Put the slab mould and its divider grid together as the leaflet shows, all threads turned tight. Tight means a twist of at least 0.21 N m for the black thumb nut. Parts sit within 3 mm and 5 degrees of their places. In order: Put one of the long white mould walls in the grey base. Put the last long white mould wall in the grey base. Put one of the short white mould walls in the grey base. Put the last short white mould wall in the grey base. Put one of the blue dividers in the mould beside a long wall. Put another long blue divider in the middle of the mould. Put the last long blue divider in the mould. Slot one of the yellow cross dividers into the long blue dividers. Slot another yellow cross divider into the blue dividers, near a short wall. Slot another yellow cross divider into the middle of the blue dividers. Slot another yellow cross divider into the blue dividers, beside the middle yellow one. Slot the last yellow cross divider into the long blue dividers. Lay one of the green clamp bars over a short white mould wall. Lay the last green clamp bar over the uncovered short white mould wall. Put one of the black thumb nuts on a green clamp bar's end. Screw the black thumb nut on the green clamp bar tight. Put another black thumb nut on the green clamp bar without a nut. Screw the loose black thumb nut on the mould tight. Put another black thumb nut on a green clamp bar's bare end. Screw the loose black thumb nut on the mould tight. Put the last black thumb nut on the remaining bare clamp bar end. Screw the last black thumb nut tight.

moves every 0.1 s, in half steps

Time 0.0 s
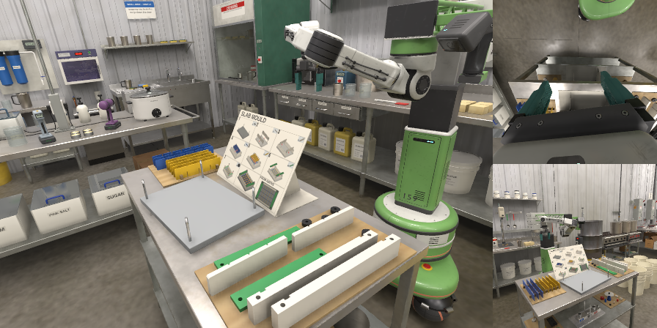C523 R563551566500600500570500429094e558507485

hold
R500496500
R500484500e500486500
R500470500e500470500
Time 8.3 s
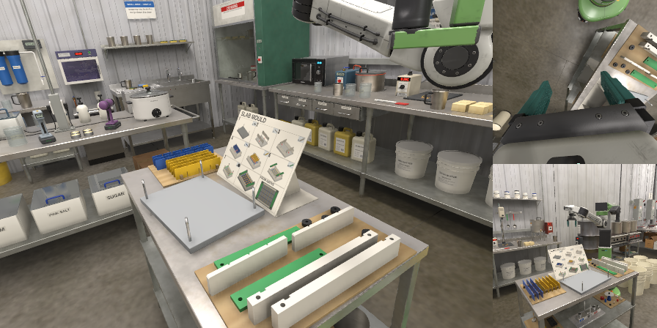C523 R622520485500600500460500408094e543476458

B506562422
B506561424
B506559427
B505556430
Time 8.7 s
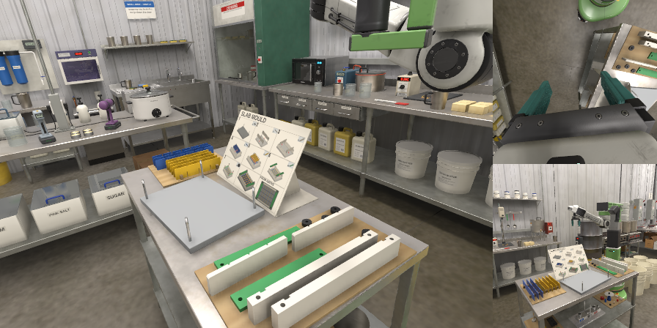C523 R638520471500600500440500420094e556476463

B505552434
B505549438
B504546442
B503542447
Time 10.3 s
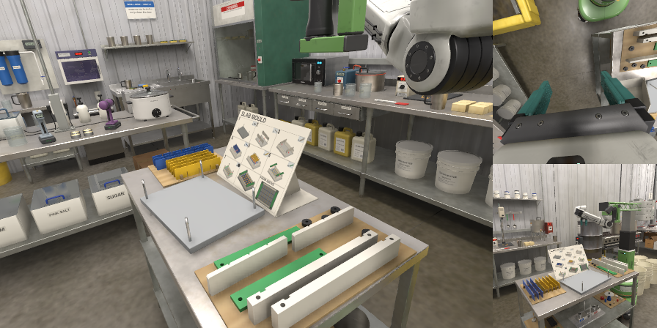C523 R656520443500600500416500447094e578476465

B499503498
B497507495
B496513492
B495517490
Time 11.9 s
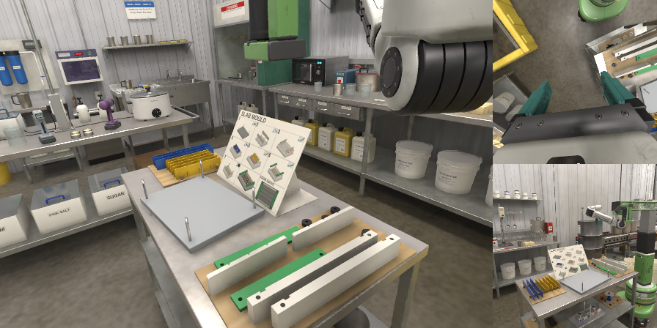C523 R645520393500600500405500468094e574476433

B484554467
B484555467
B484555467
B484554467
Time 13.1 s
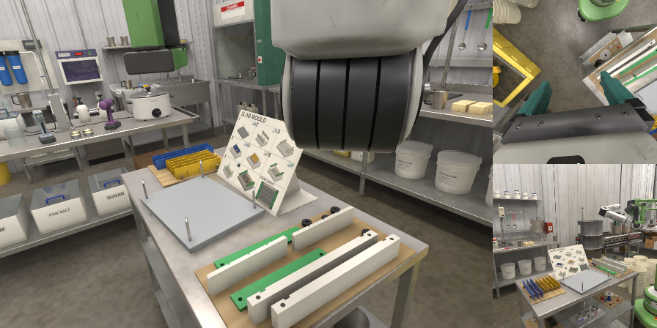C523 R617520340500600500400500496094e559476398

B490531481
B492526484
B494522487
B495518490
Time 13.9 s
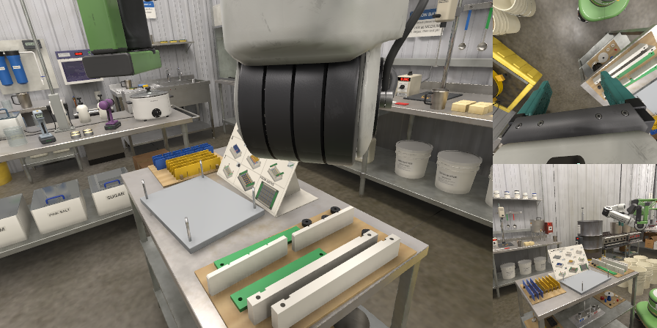C523 R607520328500600500400500502094e554476390

hold
hold
hold
B500502498
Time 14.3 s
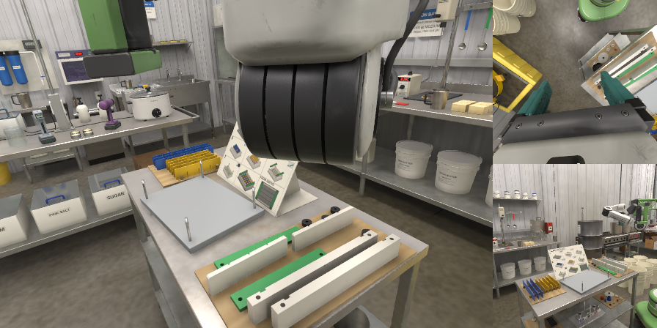C523 R607520328500600500400500502094e554476390

B500507494
B501513490
B501518486
B501522482
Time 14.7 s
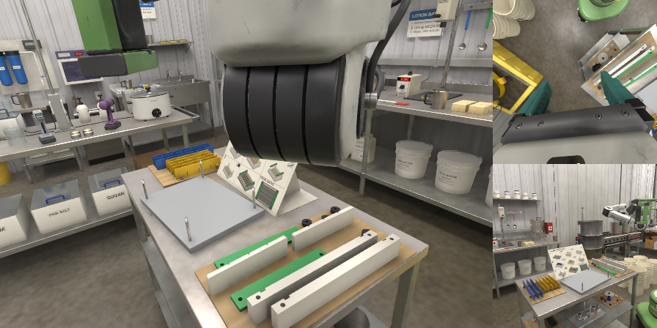C523 R604520325500600500400500506094e553476389

B502528478
B502533474
B502538470
B502542466
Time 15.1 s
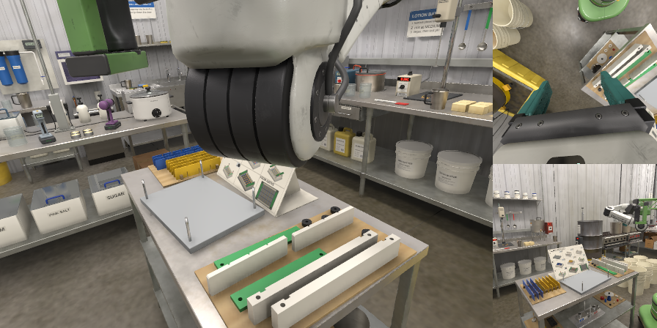C523 R597520318500600500401500515094e551476386

B503546463
B504550460
B504554457
B504557455
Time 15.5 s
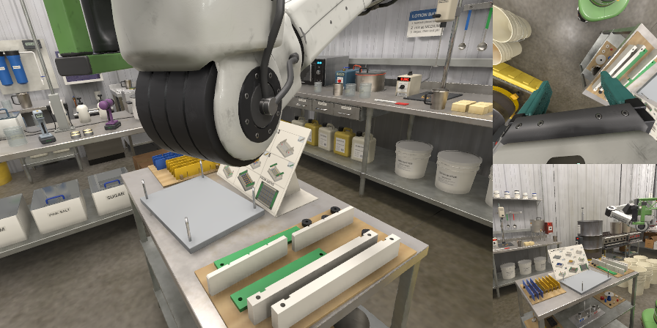C523 R584520309500600500404500527094e548476383

B504559453
B505561451
B505563450
B505565449
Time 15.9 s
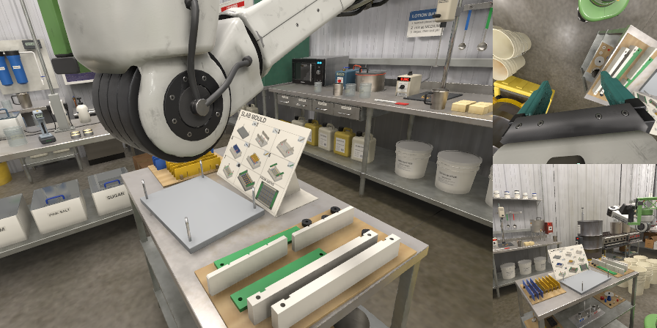C523 R568520301500600500409500542094e544476379

B505565448
B505565448
B506566448
B505566448
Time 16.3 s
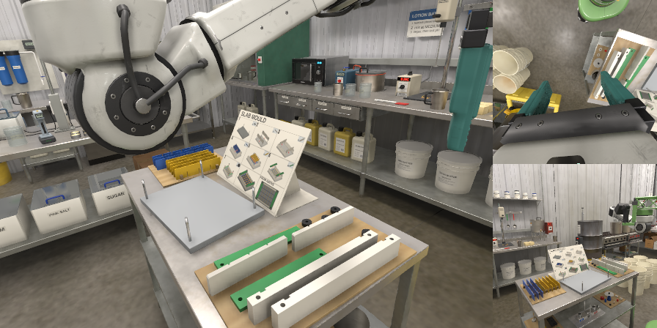C523 R549520295500600500417500556094e538476376

B505564448
B505562450
B505561452
B505559453
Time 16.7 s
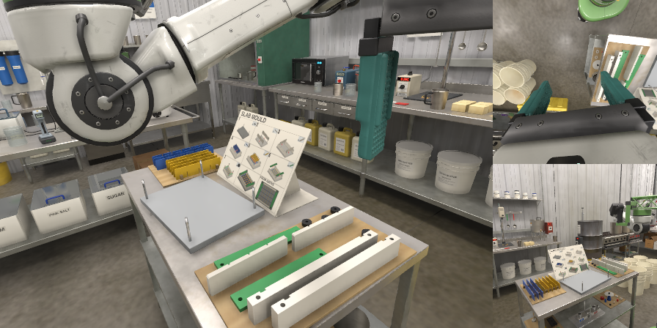C523 R531520292500600500427500568094e532476374

B504556455
B504553458
B503549461
B503545464
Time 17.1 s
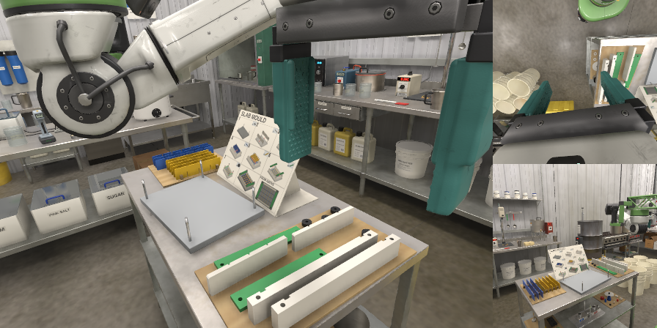C523 R515520292500600500436500577094e527476373

B503541467
B502537470
B502533474
B501528479
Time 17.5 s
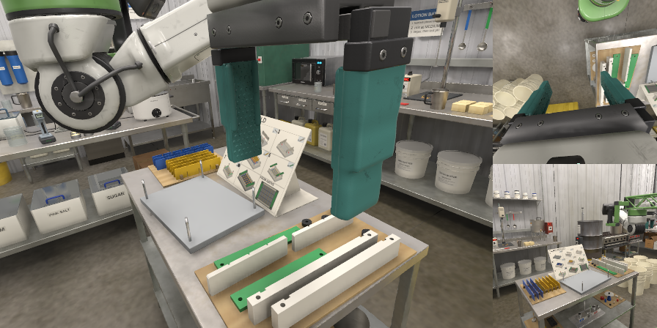C523 R505520293500600500443500582094e524476372

B501522483
B501516486
B501511491
B500506495
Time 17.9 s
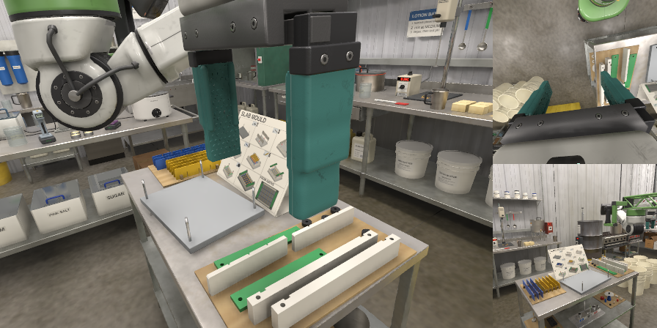C523 R501520294500600500446500584094e522476372

hold
hold
hold
hold
hold
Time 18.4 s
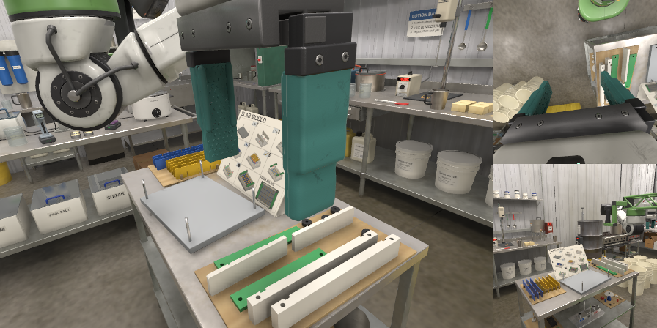C523 R500520293500600500446500584094e522476372

hold
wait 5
R503516510500500500460
R508536523500500500460
R515560539500500500460
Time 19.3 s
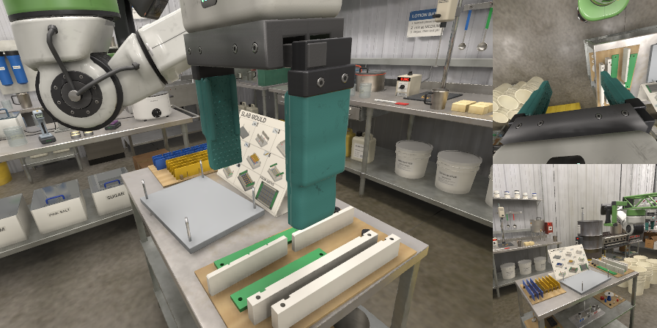C523 R501524296500600500446500584094e522478375

R522578548
R523588556
R523588558500500500460e500554568
R525588560500500500460e494552569
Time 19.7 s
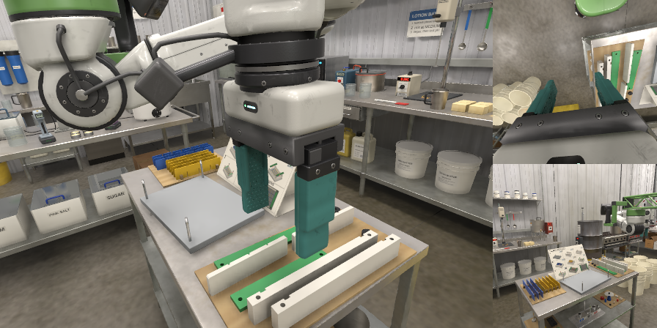C523 R506542307500600500446500584069e524489387

R525588562500502500466e488552569
R525586562
R525584564
R525584564
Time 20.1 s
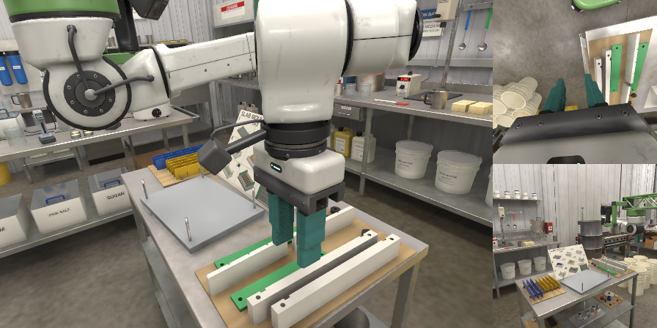C523 R511560320500600500447500585035e520501402

R528584566
R528582568e465546565
R528580570
R528578570
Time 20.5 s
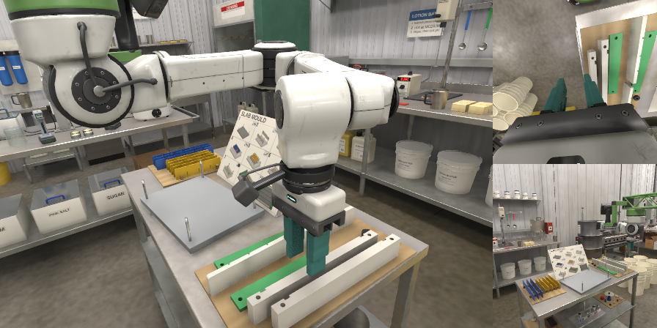C523 R517578335500600500447500585035e513512417

R530578572e454538556
R530574574e452532554
R531570578e450526552
R533566582500502500500
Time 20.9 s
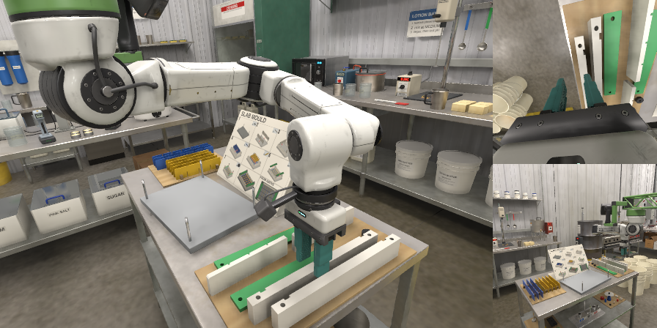C523 R524594350500600500447500585035e502520429

R535560583
R533552582
R530540576
R525526558e472500522
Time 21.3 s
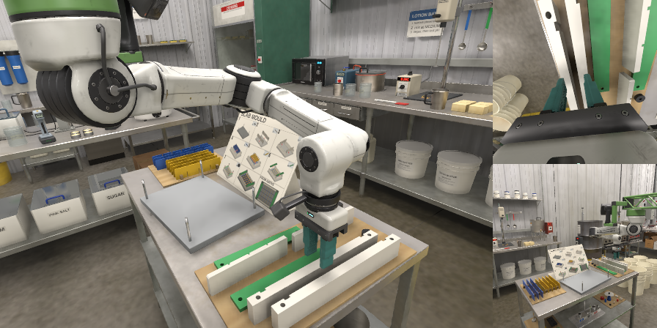C523 R531606367499600499448500585035e492525437

R517512539
R508502519
hold
hold
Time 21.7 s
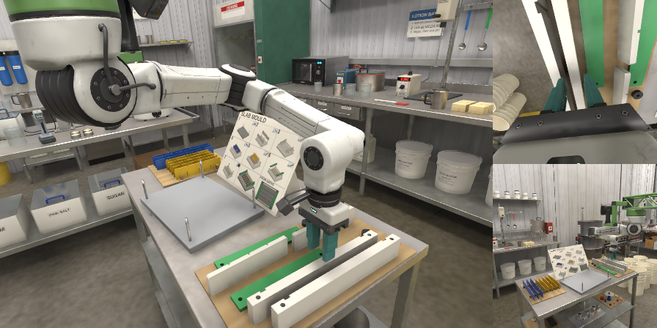C523 R533607373500600500448500585035e490524439

hold
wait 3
R500516500
R500532500
R498546498
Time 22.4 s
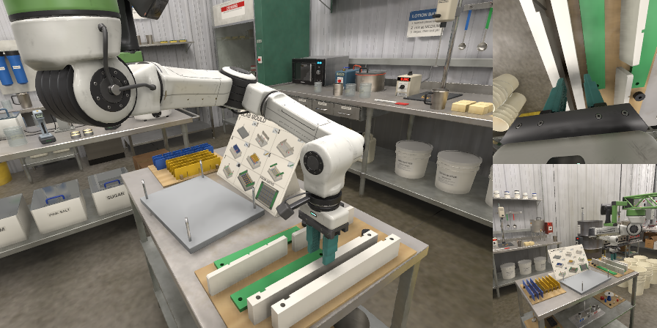C523 R533611373500600500448500585035e490526438

R498550498
R500544500
R500528500
R500514502
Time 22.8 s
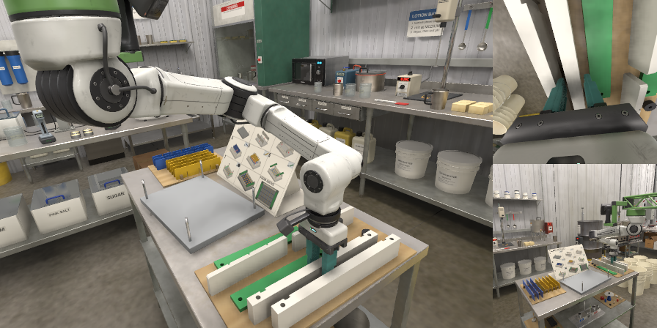C523 R533619373500600500448500585035e490532437

hold
hold
R500498498500500498465
hold
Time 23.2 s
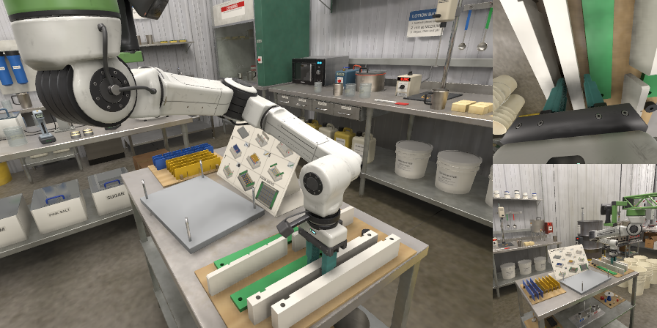C523 R533620373500600500448500585035e489532437

hold
hold
hold
hold
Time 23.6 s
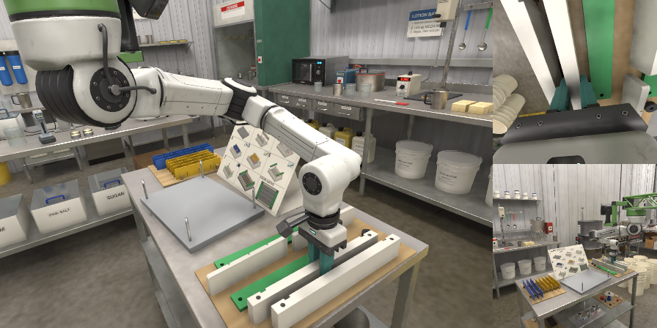C523 R533620373501600500448501585022e489532437

hold
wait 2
Re492516501
Re484532501
R500498500e480538502
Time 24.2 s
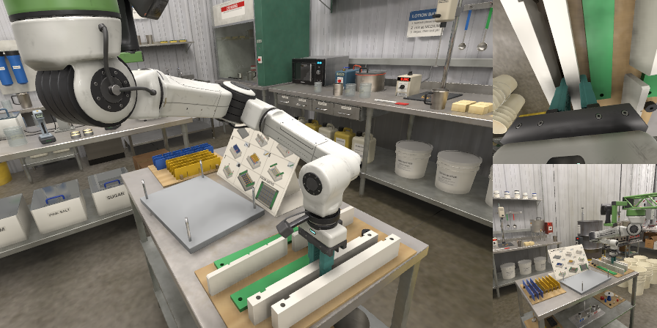C523 R533620373500600500448500585021e488535437

R500480500e486516503
R498456500
R500426500
R496404502500502500500
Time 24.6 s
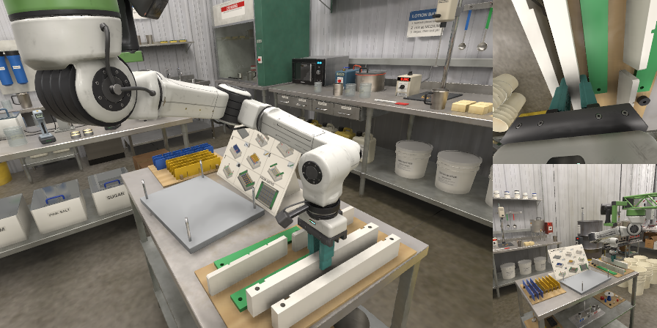C523 R533612373501600500448501585021e486535439

R475402516502510502500
R449416532500520502500e457440540
R426438546500528500500e430448548
R414456555500532500500e410456550
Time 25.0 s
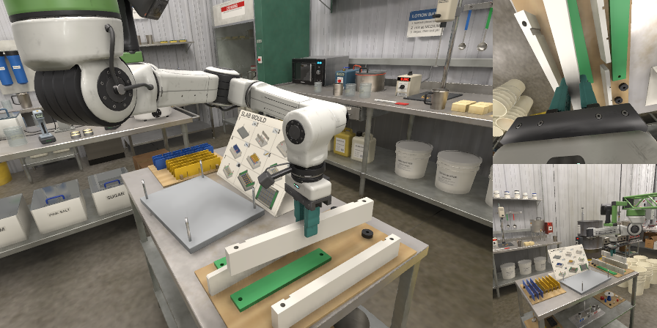C523 R526596377500600500457500590021e477523446

R409474560500534502500
R407486562500534502500e377502540
R405494562500534502500e360536530
R405496560500534502500e353532520
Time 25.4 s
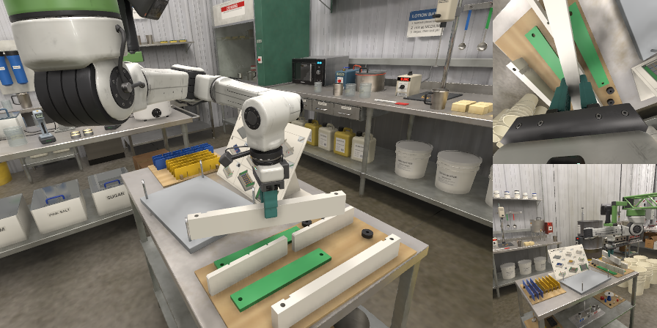C523 R504591392500600500484500599021e451523455

R407498560500534502500e350526506
R405498562500536502500e345510495
R405498562500536502500e342500483
R405498562500534502500e341496467
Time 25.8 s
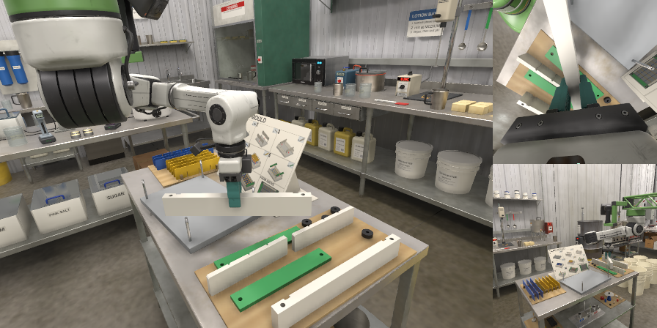C523 R484591405499600500511500599021e418525454

R407498560500534502500e344490455
R407498560500534500500e353470442
R405498560502534500500
R405496562502534502500
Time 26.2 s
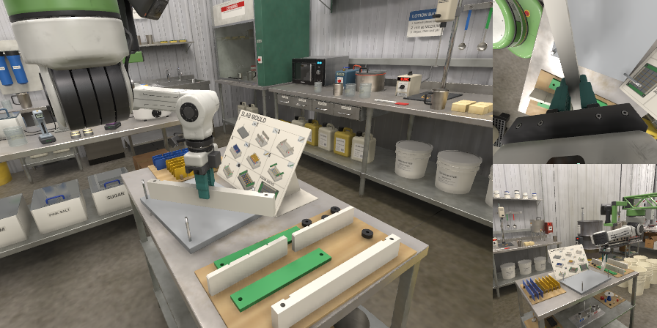C523 R466591416499600500533500594021e386520442

R405496562500534502500e387462415
R407498562500534502500
R407498562502534502500
R407496562502536502500
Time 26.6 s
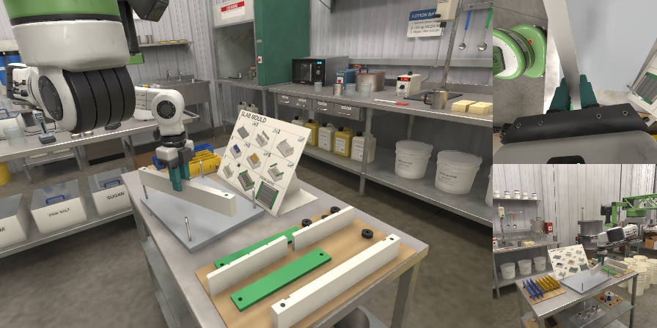C523 R444591431499600501559500581021e365512424

R410496558500534500500
R418498553502530500500e461470437
R439498539502522502500
R460496527502514502500
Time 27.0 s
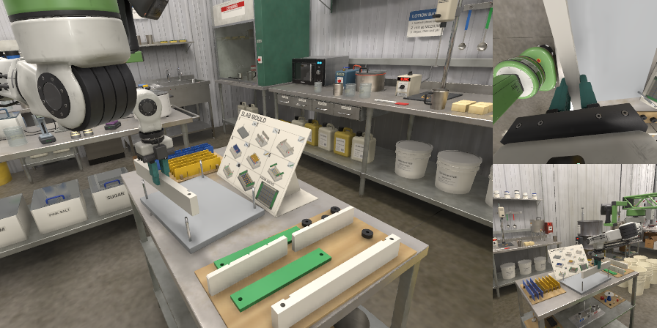C523 R428591441499600502574500567021e355506410

R481498514
R492496505500502500500
hold
hold
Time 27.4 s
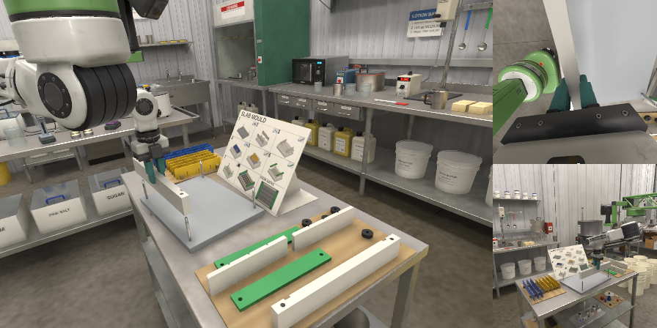C523 R424591443498600502577500563021e355505409

hold
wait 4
R502514498498500498500
R502526498496502496500
R500526498
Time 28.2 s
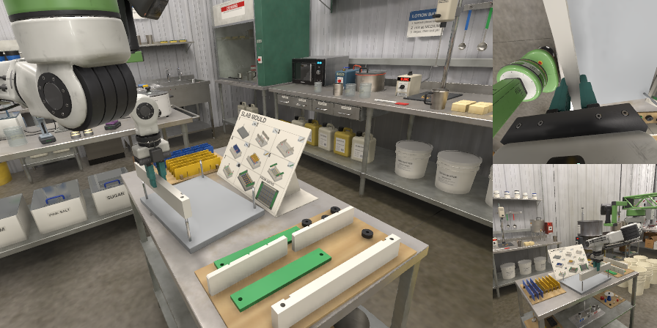C523 R425595443500600500578500563021e354508409

R498518500
R500514498
R502512500
R500512500500500500500
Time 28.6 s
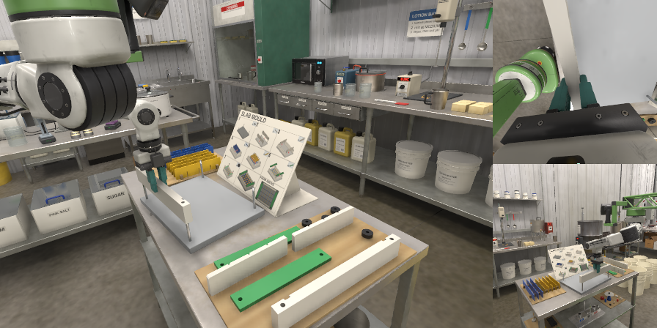C523 R424599443500600500578500563021e355511409

R500512500
R500512500
R500510500
hold
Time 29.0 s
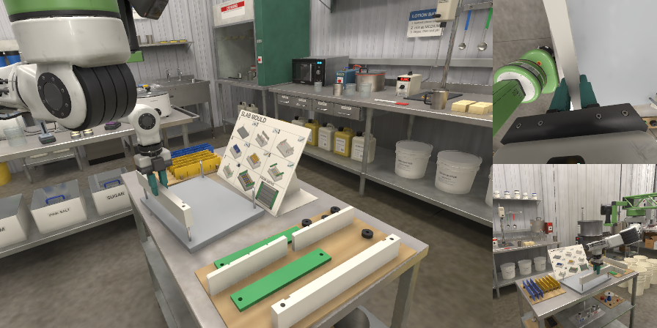C523 R424601443500600500578500563021e355513409

hold
hold
hold
R500512500
R500528500
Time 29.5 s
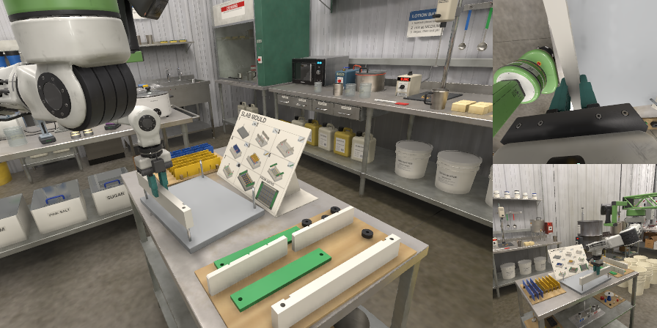C523 R424604443500600500578500563021e355514410

R500540498
R502542498
R500542500
R500538500
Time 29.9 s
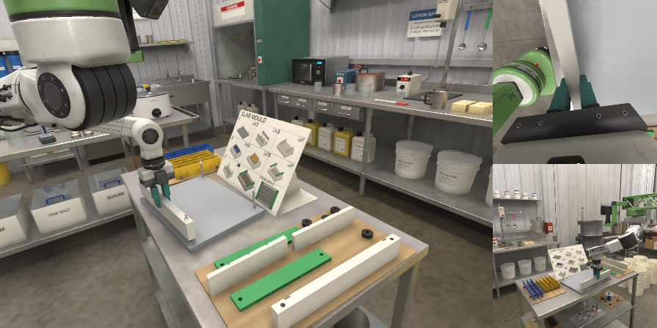C523 R424613443500600500578500563021e356520410

R500528500
R500516500
R500506500
hold
hold
R500502498500500500514
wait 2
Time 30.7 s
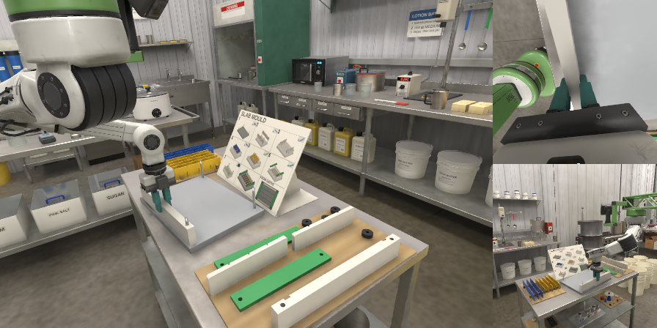C523 R424616443500600500578500563021e356523411

hold
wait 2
R500500500
hold
hold
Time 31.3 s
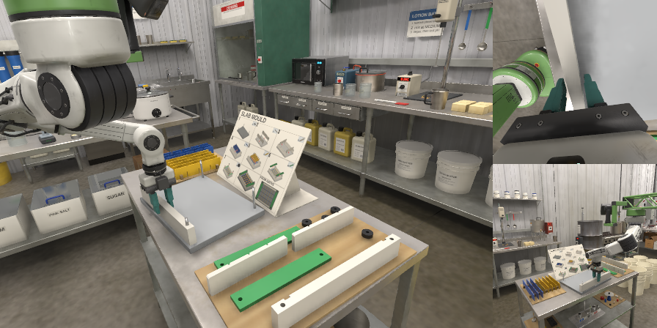C523 R424617443500600500578500563035e356523411

hold
R500480500
R504460498500498500504
R519446486500492500500e501466508
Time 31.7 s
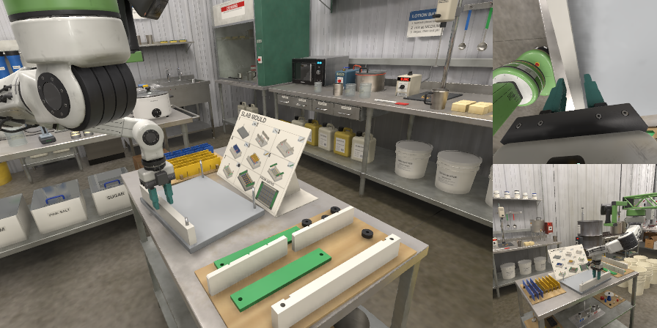C523 R425611442500600500577500564035e356521411

R540446475500486500500
R565462460500478500500
R582484449500472500500
R590496442500470500500
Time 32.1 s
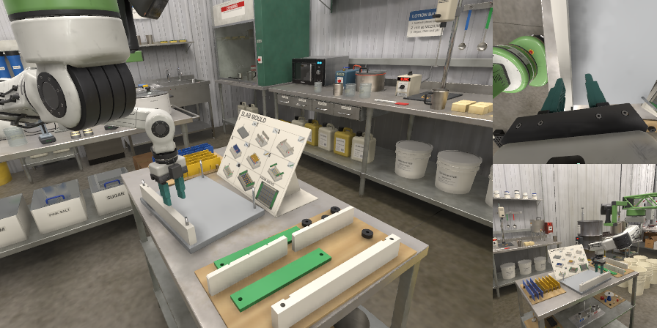C523 R437605435500600500567500574039e360521417

R590498442500470500500
R590498444500470500500
R590500444498468500500
R590500442498468500500
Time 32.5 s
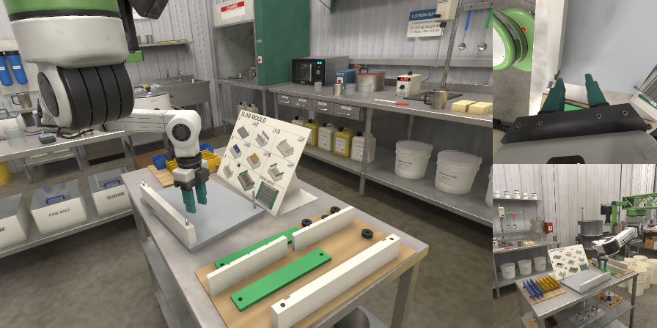C523 R456605423500600500549500587039e375533430

R590500442500470500500
R590500442500470500500
R590500442500468500500
R588500443500468500500
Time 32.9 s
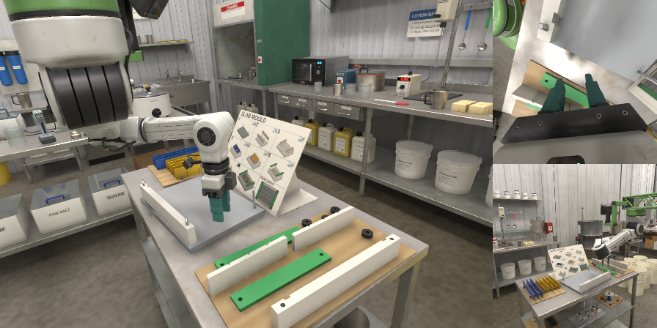C523 R478605409500600500525500597039e398548440

R590500444500470500500e629544527
R590500444500470500500e637520529
R590500442500468500500e641500526
R588498443500468498500e635502511
